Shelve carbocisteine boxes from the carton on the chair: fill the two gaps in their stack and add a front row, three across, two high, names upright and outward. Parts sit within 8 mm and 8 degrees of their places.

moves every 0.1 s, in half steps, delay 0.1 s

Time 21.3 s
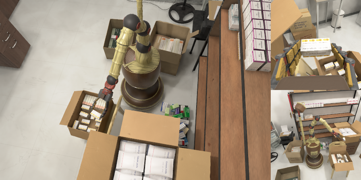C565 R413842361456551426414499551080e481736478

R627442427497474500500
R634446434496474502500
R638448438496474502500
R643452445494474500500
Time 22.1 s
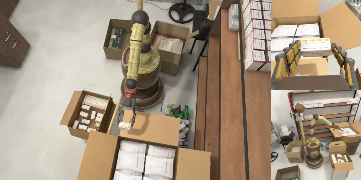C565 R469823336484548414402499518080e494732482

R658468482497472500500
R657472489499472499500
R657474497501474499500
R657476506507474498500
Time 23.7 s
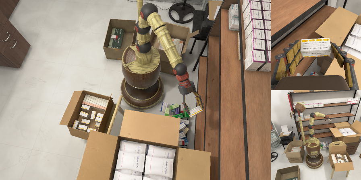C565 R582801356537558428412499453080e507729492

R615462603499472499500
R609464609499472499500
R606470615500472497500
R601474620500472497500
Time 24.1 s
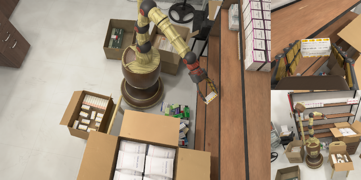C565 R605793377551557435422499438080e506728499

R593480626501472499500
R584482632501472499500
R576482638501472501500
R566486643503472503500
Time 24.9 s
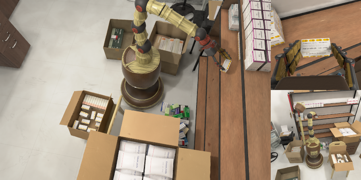C565 R637788433570559460451499413080e498727509

R538486652503470503500e482504505
R538484652503468500500e486498500
R539486647501472499500e496500496
R541486640497480497500e504502493
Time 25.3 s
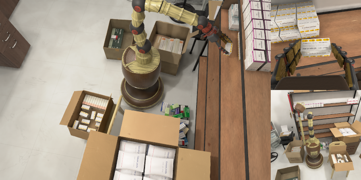C565 R645785465576560476470499405080e493728510

R536486616498488496500
R526490586498494496500
R514492546498496496500
R503494517500498497500
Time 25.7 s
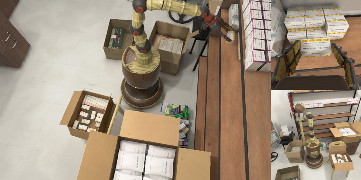C565 R652783485579558479476498403080e494728509

R497496500
hold
hold
hold
hold
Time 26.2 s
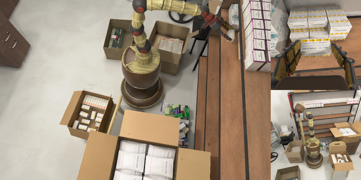C565 R652783488579557480477498403080e494728509

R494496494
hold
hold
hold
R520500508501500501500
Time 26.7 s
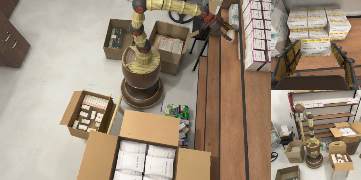C565 R652783487579557480477498403080e494728509

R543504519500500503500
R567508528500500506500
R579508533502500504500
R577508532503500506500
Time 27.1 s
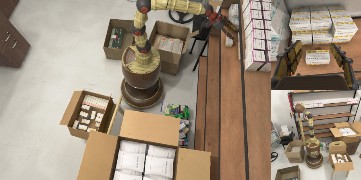C565 R660784491578560480477497403077e503728508

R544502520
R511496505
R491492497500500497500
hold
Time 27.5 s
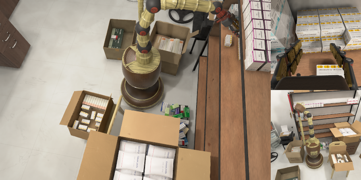C565 R672786495576562480477498403077e514729509

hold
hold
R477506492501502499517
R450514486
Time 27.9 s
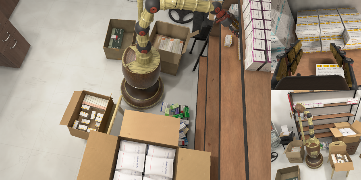C565 R671786495576562480477498403077e514729509

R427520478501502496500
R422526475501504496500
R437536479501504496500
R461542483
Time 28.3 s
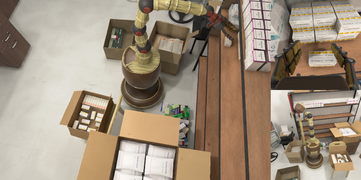C565 R659790492577560479475499403085e502729508

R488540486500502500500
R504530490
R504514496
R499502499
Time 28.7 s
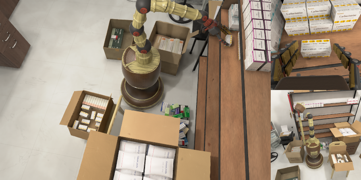C565 R655798489578559478474500404094e500730508

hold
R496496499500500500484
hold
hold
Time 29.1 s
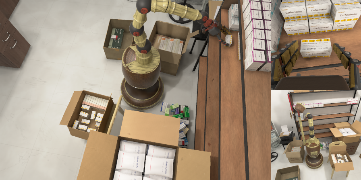C565 R655799489578559478473500404094e500730508

hold
hold
hold
R497494497
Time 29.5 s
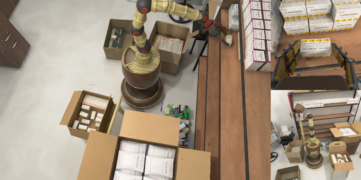C565 R655799489578559478473500404081e500730508

R492480500
R489464506501500499496
R498448520500498497500
R515444534498494496500
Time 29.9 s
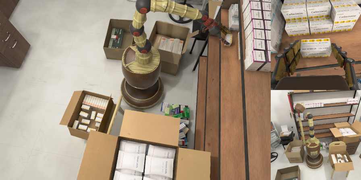C565 R654797489578559478473500404081e498729509

R532446544500492494500
R539454546500492494500
R534460540500494494500
R521470528500496494500
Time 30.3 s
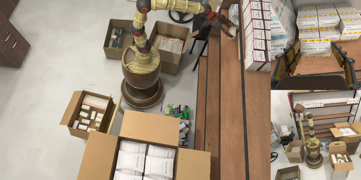C565 R660786498580557482478500403080e501729509

R507482513
hold
R497496497
hold
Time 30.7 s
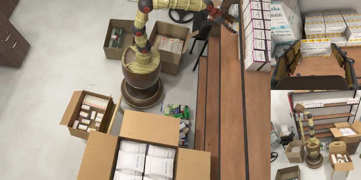C565 R663782502582555483479500402080e503729509

R501498499
R518502495500500503500
R539510490500500508500
R562518487500500511500
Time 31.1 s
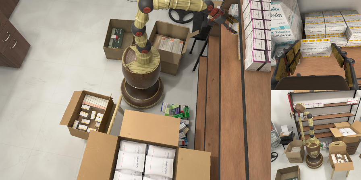C565 R665782502582555483479500402080e505729509

R573520484502502513500
R566516485502502510500
R551512487500502506500
R527508492
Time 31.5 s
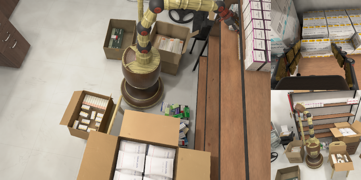C565 R679787499575563483479499402080e522731509

R507508496499500499510
R497508497500500500507
hold
hold
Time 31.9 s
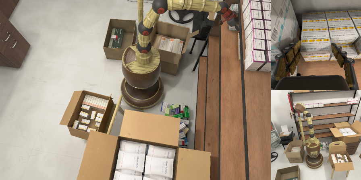C565 R683789499576563482478499402081e526732509

hold
hold
R493492499
R482488502
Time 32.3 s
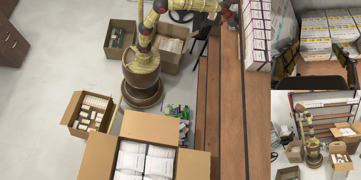C565 R683790499575564482478499402088e527732509

R465480505
R444470510500500494500
R427464510498500490500
R415466499497500489500
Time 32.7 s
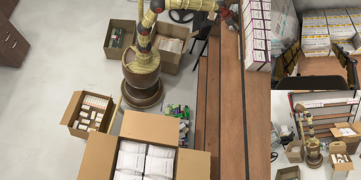C565 R677787500576562482478499402088e520730509

R415474482498498490500
R428490451
R446504424501500501500
R459514409503500506500
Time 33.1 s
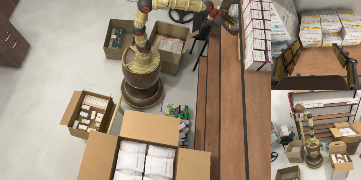C565 R660782497581556482479499402088e501729509

R465514412502500507500
R470508430502500504500
R476502453500500503500
R485498475
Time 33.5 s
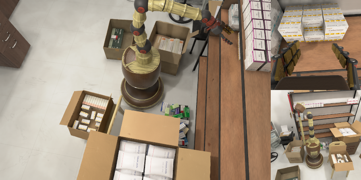C565 R653785480579559484480500402088e496728509

R494498489
hold
R499498499
R496498496
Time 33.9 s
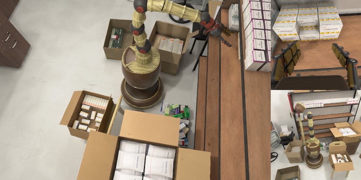C565 R652785476578560484480500402088e496728509

R494496472500506500500
R490496441501512499500
R483498401500518497500
R474502371498524496500
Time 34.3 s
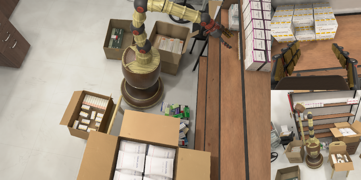C565 R651785471578560480476500403088e497728509

R464502355498526496500
R455504353498528496500
R448504354497530497500
R440506357497530500500
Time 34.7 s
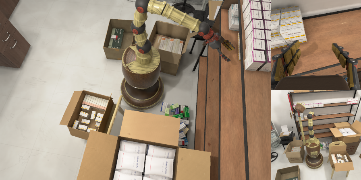C565 R646786447575558469462501408088e499728509

R434508360497528500500
R427510362499528499500
R420510366499528499500
R414510369499528501500
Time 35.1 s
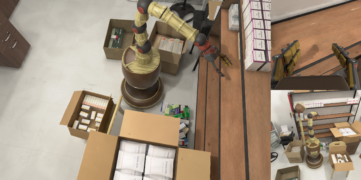C565 R632789414568557453443501418088e502729506

R409512375499528501500
R403514378499530501500
R398516384499528501500
R394520388499528501500
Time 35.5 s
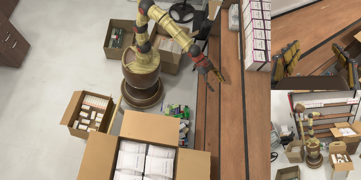C565 R614792388557557441428501431088e504729503

R390526393500528500500
R387530398501528501500
R383530406500526503500
R379532410500526503500
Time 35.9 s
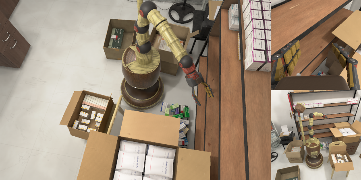C565 R595797368547558433418501443088e506730497

R375536417501526501500
R371536424501526501500
R365534433499526501500
R360532442499526501500
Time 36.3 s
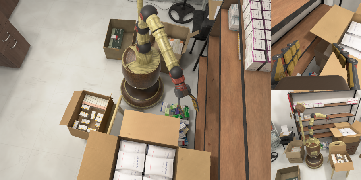C565 R568805348532559426408501460088e507731490

R354528453497526500500
R350526460494526500500
R348522469490526499500
R345520477487526499500
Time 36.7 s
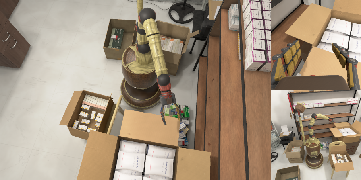C565 R539812337519558421403501477088e504732486

R343520486486526500500
R338518490486526500500
R336520499489526500500
R336518507492526500500
